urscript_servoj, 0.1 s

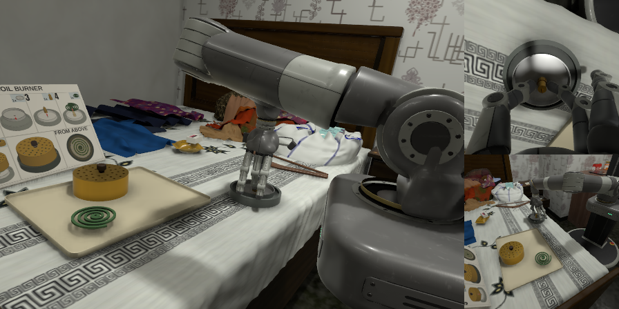R joints 6 78 -77 101 54 90 136, 377 -454 55, 0 1 -100, -4 100 1, 21, tips 0 -23 176, 30 100 174, 0 21 178, -30 95 176. Torso joints 503. Base. Camera 181 500 413, 28 -92 -28, -94 -32 12
servoj([0.1023, 1.3569, -1.3430, 1.7696, 0.9370, 1.5703, 2.3799])
rq_move(220)
set_thumb([0.000, -0.023, 0.176])
set_index([0.030, 0.100, 0.174])
set_middle([0.000, 0.021, 0.178])
set_ring([-0.030, 0.095, 0.176])
set_torso([0.503])
set_base([0.000, 0.000, 0.0000])

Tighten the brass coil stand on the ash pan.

servoj([0.1211, 1.2830, -1.2778, 1.7697, 0.9020, 1.4753, 1.9728])
rq_move(219)
set_index([0.030, 0.115, 0.165])
set_ring([-0.030, 0.112, 0.166])
set_base([0.000, 0.000, 0.0001])
